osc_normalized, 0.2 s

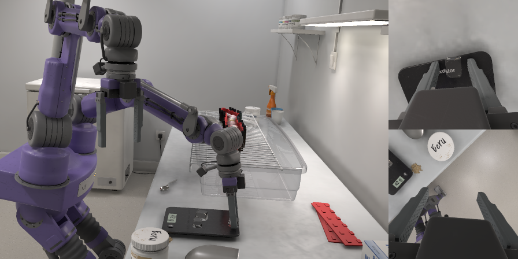R 232 -534 313, 0 0 -100, -74 -67 0, 80. L 526 -319 34, 17 -2 -99, -13 -99 0, 46. Camera 412 -1460 561, -1 97 -23, 100 3 6

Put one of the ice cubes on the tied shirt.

[0.000, 0.000, 0.000, 0.000, 0.000, 0.000, -1.00, 0.000, 0.000, 0.000, 0.000, 0.000, 0.000, 0.57]
